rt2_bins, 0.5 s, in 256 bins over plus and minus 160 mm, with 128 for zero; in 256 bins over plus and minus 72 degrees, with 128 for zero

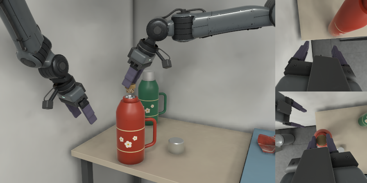R 147 75 292, 16 46 -87, 95 -32 0, 35. L 96 227 179, 38 -29 -88, -60 -80 0, 80. Base. Camera -706 -38 475, 96 10 -24, 10 -100 0

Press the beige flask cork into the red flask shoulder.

0 127 128 111 128 128 128 185 128 128 128 128 128 128 37 128 128 128
